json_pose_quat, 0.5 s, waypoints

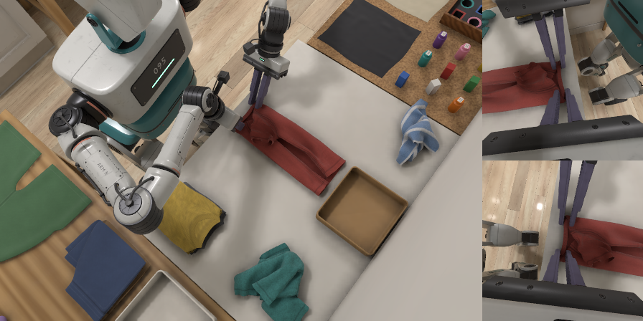R 325 43 18, 13 29 -95, 99 -14 9, 15. L 336 133 19, 1 -54 -84, -99 13 -9, 15. Base. Camera 692 -330 1065, -26 25 -93, 85 52 -10
{"right": {"position": [0.325, 0.043, 0.018], "rotation": [0.070, -0.740, -0.653, -0.146], "gripper": 0.015}, "left": {"position": [0.336, 0.133, 0.019], "rotation": [0.179, 0.623, -0.731, 0.216], "gripper": 0.015}, "base": [0.000, 0.000, 0.000]}

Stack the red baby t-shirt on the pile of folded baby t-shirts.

{"right": {"position": [0.327, 0.041, 0.016], "rotation": [0.072, -0.741, -0.652, -0.145], "gripper": 0.008}, "left": {"position": [0.339, 0.133, 0.018], "rotation": [0.182, 0.623, -0.730, 0.213], "gripper": 0.007}}
